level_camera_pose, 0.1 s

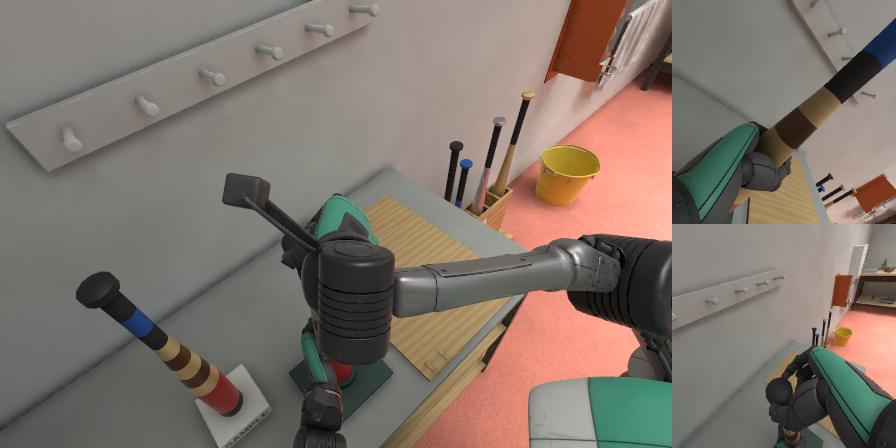R -83 346 282, -59 74 34, 50 0 87, 24, tips 15 20 124, 15 74 125, 7 45 63, -10 42 56, -22 42 51. L -52 619 319, 63 11 77, 78 1 -63, 0, tips 18 -52 118, 22 -60 122, 5 -41 108, -12 -88 122, -39 -108 100. Base. Camera 839, -9 75 66, 99 11 0
R479586320441574534550500587024t500500500i500500500m500500500r500500500l500500500 L487655330563511577578501437000t500500500i500500500m500500500r500500500l500500500 B500500500

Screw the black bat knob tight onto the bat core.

R479587321435574516525500597026t500499500i500501500m500500501r500500501 L487655330562510578578500437000t501481490i499512495m500504497r500501500
